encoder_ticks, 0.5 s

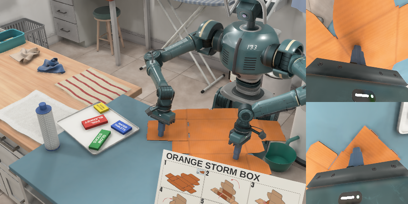R joints 75 31 -82 85 -111 82 -126, 551 -138 17, 20 1 -98, 0 -100 -1, 0. L joints 104 45 -122 107 -98 60 -27, 477 212 16, 20 0 -98, 98 -1 20, 0. Torso joints 478. Base. Camera 1575 718 1086, -63 -55 -55, -64 77 -4
2905,2397,1112,3012,784,2980,617,0,3227,2557,658,3261,936,2734,1741,0,478,0,0,2048

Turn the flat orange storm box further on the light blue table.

2866,2578,1104,3253,777,2983,680,0,3168,2403,706,3074,995,2736,1705,0,476,0,0,2048
